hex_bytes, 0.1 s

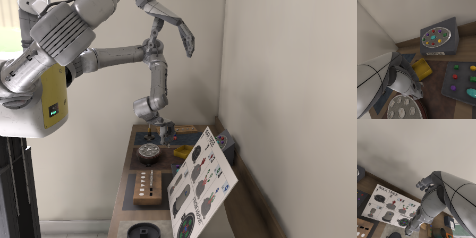R -27 110 997, 0 100 0, 100 0 -6, 104, tips 9 -10 133, 25 112 135, 7 113 135, -11 113 131. L -35 568 1397, 10 99 5, -63 10 -77, 0, tips 18 -41 122, 19 -59 124, 7 -47 76, -11 -44 68. Base. Camera 1468, 1 31 95, 100 -2 0

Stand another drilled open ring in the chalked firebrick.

8008008008008008000008008008008008008008008008008008008008B58F17F57F88188B1FFF800800800800800800800800800800800800800800800
